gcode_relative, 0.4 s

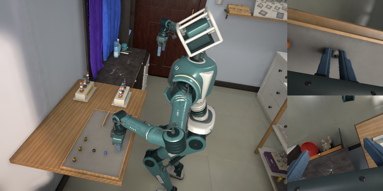R 302 -291 300, 0 0 -100, 0 100 0, 110. L 285 437 20, 0 0 -100, -18 98 0, 16. Base. Camera -13 1121 883, 23 -79 -57, -94 -34 10

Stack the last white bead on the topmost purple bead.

T2 G91 G1 X3.4 Y-7.9 Z20.5 A0.0 B0.0 C0.0 S12.4
